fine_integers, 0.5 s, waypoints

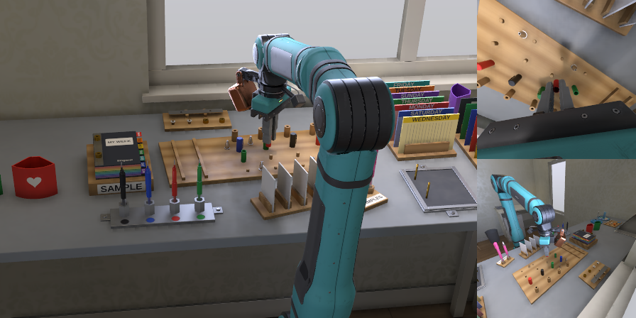R 488 164 81, 1 0 -100, -92 39 -1, 12. Camera -1189 -23 1047, 84 13 -52, 17 -98 3
48773,16420,8099,-17374,26120,-75,1179

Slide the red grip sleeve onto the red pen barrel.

34545,26020,17813,-16997,26465,-22,0
